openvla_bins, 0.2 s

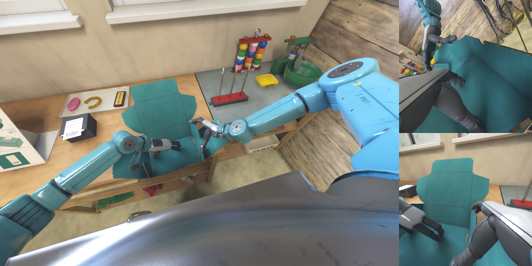R -18 21 617, -65 57 50, -26 -79 56, 96, tips 16 -36 106, 21 129 107, 4 130 109. L -157 95 647, -2 44 90, -93 32 -18, 96, tips 15 13 123, 21 -106 124, 5 -105 124. Base. Head -15 57. Camera 609, 0 -54 -84

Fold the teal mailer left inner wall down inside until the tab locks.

121 133 127 129 127 127 255 128 128 128 128 128 128 128 128 128 128 128 128 128 128 128 255 128 128 128 128 128 128 128 128 128 128 128 128 128 128
